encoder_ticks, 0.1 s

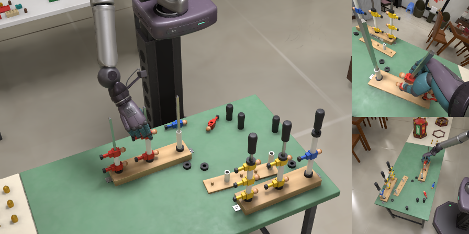R joints 71 61 33 87 24 27 -69, 510 -297 167, 1 31 -95, 100 -2 0, 21, tips 15 21 124, 15 72 125, 6 43 74, -10 40 66, -22 39 59. Torso joints 805. Base. Camera 1781 -709 1464, -68 28 -68, 41 91 -4
2853,2745,2427,3043,2316,2360,1265,21,15,21,124,15,72,125,6,43,74,-10,40,66,-22,39,59,805,0,0,2048

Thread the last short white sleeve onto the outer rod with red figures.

2853,2731,2427,3047,2317,2367,1273,21,15,22,124,15,71,125,6,44,75,-10,40,66,-21,39,59,805,0,0,2048
